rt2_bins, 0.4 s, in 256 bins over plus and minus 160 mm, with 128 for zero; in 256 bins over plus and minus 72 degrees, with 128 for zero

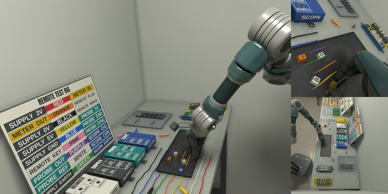R 327 -392 36, 1 0 -100, -71 -71 0, 11, tips 16 28 125, 15 65 125, 7 44 75, -10 40 66, -21 39 60. Base. Camera 1039 26 561, -70 -64 -32, -64 76 -10

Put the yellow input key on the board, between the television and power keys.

0 128 128 119 128 128 128 226 128 128 128 128 128 128 128 128 128 128 128 128 128 128 128 128 128 128
